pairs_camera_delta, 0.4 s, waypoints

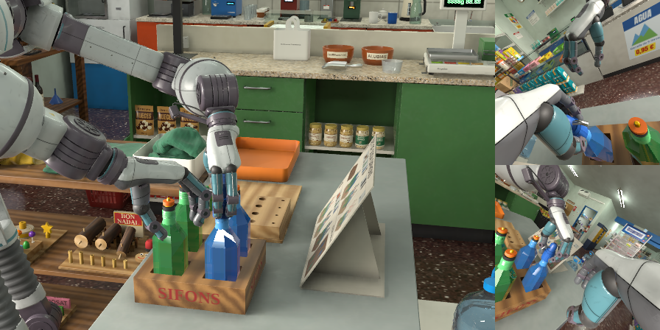R -131 107 1216, 29 86 42, 87 -42 25, 49, tips 22 23 153, 30 93 154, 6 93 154. L -57 87 1389, 1 95 31, -25 -30 92, 31, tips 22 -32 153, 34 -82 154, 8 -83 154. Camera 743, 1 -95 -32

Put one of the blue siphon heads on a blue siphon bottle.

R: position x=+1 y=+0 z=+0 rotation rx=-0.1 ry=+0.3 rz=+0.2 grip=+1 thumb thumb_x=+0 thumb_y=+0 thumb_z=+0 index index_x=+0 index_y=+0 index_z=+0 middle middle_x=+0 middle_y=+1 middle_z=+0 | L: position x=+0 y=+0 z=+0 rotation rx=-0.3 ry=+17.1 rz=+5.7 grip=-15 thumb thumb_x=+2 thumb_y=-32 thumb_z=-11 index index_x=-2 index_y=+16 index_z=-5 middle middle_x=+0 middle_y=+15 middle_z=-6
